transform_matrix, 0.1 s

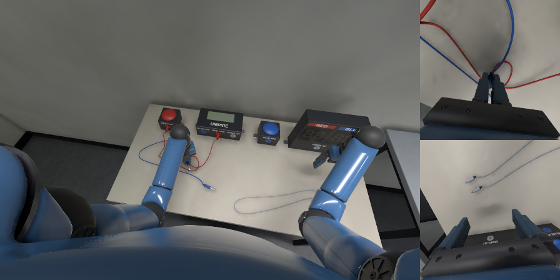R 478 -422 162, 0 0 -100, 0 100 0, 94. L 457 188 42, -5 -3 -100, 50 -87 0, 12. Base. Camera 97 11 869, 51 9 -85, 17 -99 0
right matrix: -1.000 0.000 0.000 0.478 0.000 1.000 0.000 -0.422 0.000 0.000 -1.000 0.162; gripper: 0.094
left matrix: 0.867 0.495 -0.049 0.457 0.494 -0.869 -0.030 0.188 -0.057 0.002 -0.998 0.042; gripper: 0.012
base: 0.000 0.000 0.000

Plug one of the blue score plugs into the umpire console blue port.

right matrix: -1.000 0.000 0.000 0.479 0.000 1.000 0.000 -0.422 0.000 0.000 -1.000 0.162
left matrix: 0.719 0.694 -0.044 0.460 0.692 -0.720 -0.042 0.185 -0.061 0.000 -0.998 0.052; gripper: 0.000
